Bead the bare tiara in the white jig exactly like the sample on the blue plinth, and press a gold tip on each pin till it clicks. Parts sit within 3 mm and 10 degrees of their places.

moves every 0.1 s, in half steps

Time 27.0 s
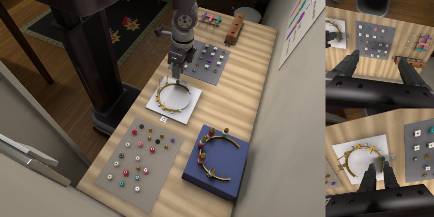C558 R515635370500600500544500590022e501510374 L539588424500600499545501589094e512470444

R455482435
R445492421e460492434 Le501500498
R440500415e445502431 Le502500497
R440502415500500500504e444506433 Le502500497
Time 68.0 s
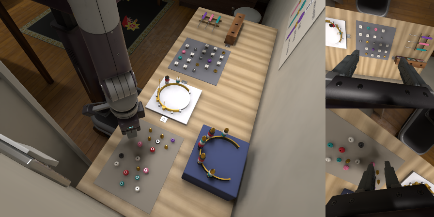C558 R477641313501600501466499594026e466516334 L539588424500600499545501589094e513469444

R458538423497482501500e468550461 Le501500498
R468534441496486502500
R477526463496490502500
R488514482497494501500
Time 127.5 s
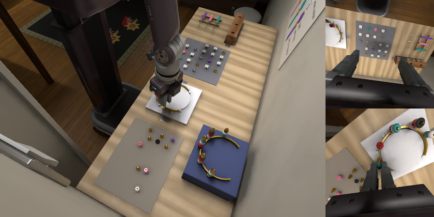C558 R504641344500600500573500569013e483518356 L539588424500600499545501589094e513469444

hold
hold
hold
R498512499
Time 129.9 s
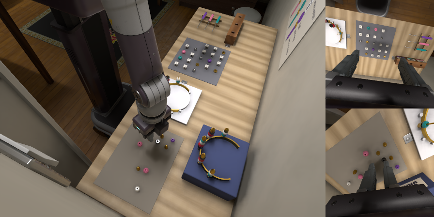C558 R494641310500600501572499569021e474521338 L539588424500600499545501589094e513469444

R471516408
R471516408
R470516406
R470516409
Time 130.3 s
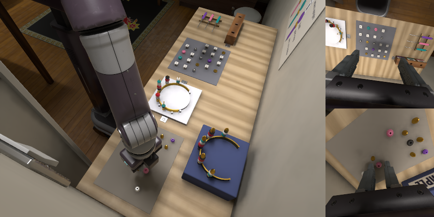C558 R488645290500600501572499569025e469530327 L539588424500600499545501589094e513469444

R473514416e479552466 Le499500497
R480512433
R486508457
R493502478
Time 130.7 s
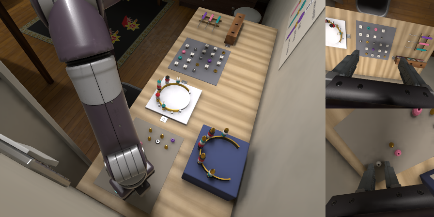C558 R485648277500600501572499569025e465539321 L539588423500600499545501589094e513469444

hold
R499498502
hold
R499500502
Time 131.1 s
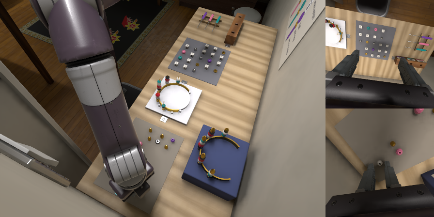C558 R484648276500600500572500569025e465540320 L539588424500600499545501589094e513469443

R499510502
R499520502
R501526503
R501524503
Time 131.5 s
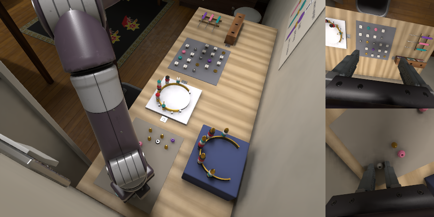C558 R485653276500600500572500569025e465544320 L539588424500600499545501589094e513469443

R499516502
R499508502
R499502502
hold
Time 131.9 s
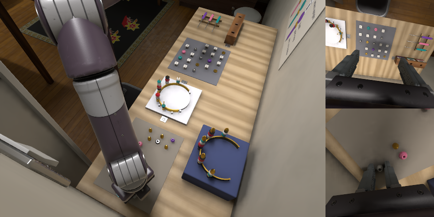C558 R484655276500600500572500569025e465546320 L539588424500600499545501589094e513469443

hold
R501498503500500500484
hold
hold
hold
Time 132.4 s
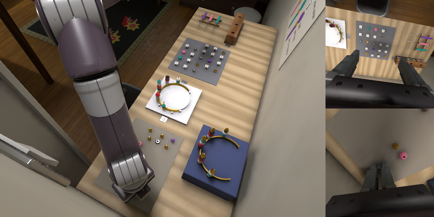C558 R485655276500600500572500569014e465546320 L539588424500600499545501589094e513469443

R498488503500500500494
R499472504
R504462522
R512458550
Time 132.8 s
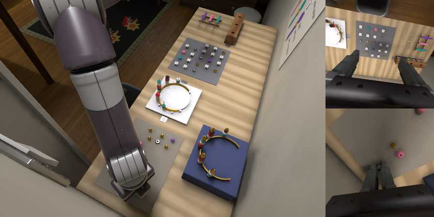C558 R485651278500600500572500569014e465541321 L539588423500600499545500589094e513469443

R521458575
R526462593
R526470603
R525474605
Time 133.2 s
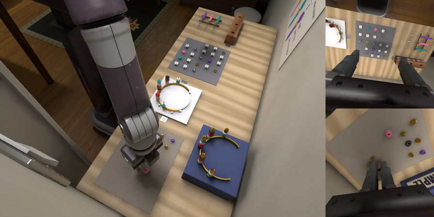C558 R489643293500600499572501569014e470527330 L539588424500600499545500589094e513469443

R527476606
R528480604
R528482607e521472561
R528484607
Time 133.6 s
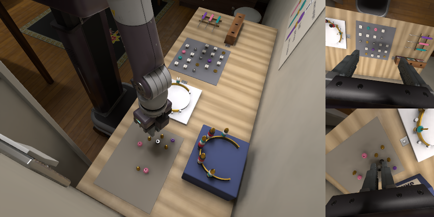C558 R495639316500600499572501569014e475519343 L539588424500600499545500589094e513469443

R528488604
R526492603
R523496591
R517502570
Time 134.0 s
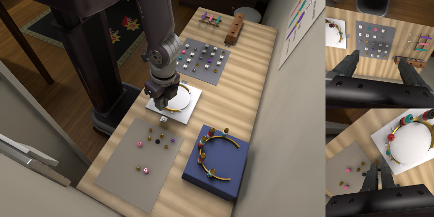C558 R502637340500600499572501569014e480515355 L539588424500600499545501589094e513469443

R511504544
R504500519
hold
hold
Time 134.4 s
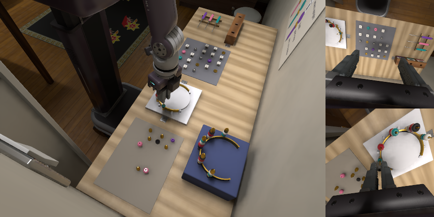C558 R503637345500600500572500569014e481514358 L539588424500600499545501589094e513469443

hold
R502506501
R502512501
R501514503
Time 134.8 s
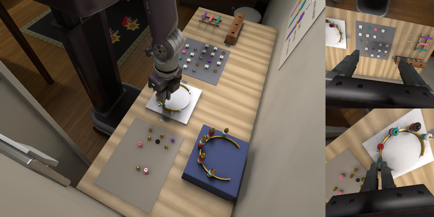C558 R503639345500600500572500569014e482516357 L539588424500600499545501589094e513469443

R499510502
R499508502
R499506502
R499506502
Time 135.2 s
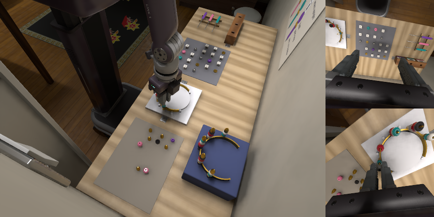C558 R504641345500600500572500569014e482518357 L539588424500600499545501589094e513469443

R499506502
hold
hold
hold
R497504501
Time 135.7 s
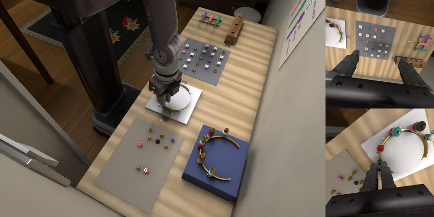C558 R504642345500600500572500569014e483519357 L539588424500600499545501589094e513469443

R497512501
R500514500
R500512500500500500510
R499508502500500500509
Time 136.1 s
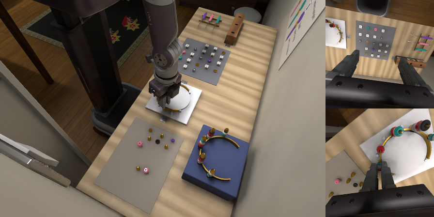C558 R504645345500600500572500569014e484521356 L539588424500600499545501589094e513469443

hold
R499498502498500499500
R499496502
R499490502
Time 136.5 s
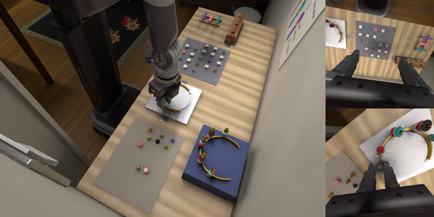C558 R503645345500600500572500569023e484522357 L539588424500600499545501589094e513469443

R499482502500498500500
R497474501500492500500
R497468501500484500500
R498470499500476500500
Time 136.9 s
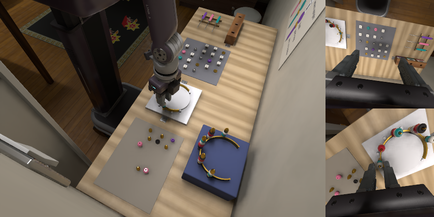C558 R503640345500600500568500573023e482517357 L539588424500600499545501589094e513469443

R499478497500470500500
R497488491502466501500
R495494479500466500500
R493502468500466500500
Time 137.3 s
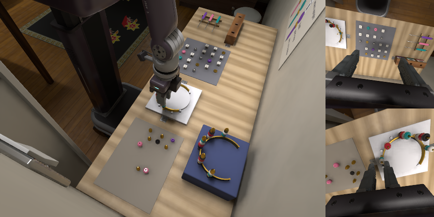C558 R503637343500600500548500588023e481515356 L539588424500600499545501589094e513469443

R492508458500466500504
R490512452499466502500
R489516446499466502500
R487518445500466500500e487528469 Le500502500
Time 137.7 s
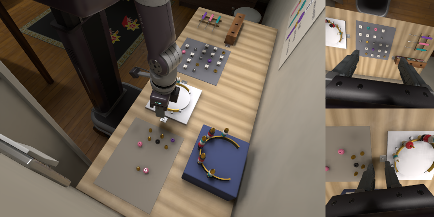C558 R501640332499600501523499597027e480518349 L539588424500600499545501589094e513469443

R487518445498466499500
R489518446498466499500
R489518449497466501500
R490518454497466501500
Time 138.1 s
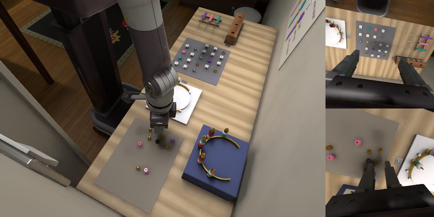C558 R499645320500600501497499600027e477525342 L539588424500600499545501589094e513469443

R492516463498468499500
R493510471498474499500
R495506482499482502500
R498502492499490502500
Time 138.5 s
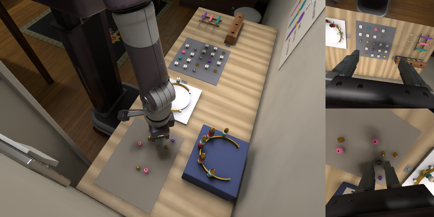C558 R498647314500600500479500598027e476528338 L539588424500600499545501589094e513469443

hold
hold
hold
R499510502
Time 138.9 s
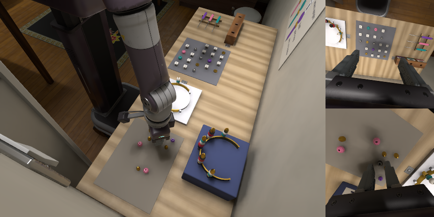C558 R498648313499600500476500597027e477529338 L539588424500600499545501589094e513469443

R499522502
R499528502
R499524502
R499516502
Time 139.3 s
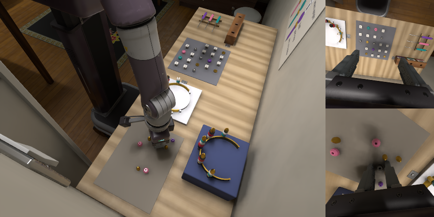C558 R498654313499600500476499597027e477534337 L539588424500600499545501589094e513469443

R499508502
hold
hold
R499498502498500499483
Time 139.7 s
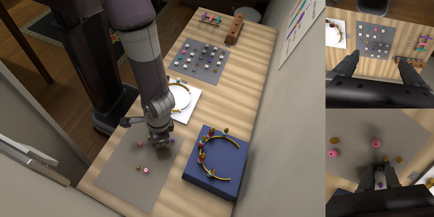C558 R498655313499600500476500597027e477535337 L539588424500600499545501589094e513469443

hold
hold
hold
R499496502
R499480502500500500494
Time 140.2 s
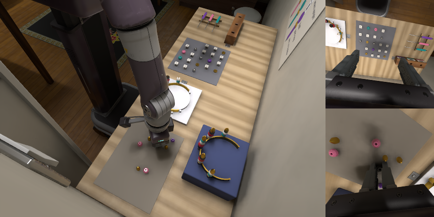C558 R498654313500600500476500597015e477535337 L539588424500600499545501589094e513469443

R499464504
R498458518500504500500
R498456535502510501500
R499452562502516501500
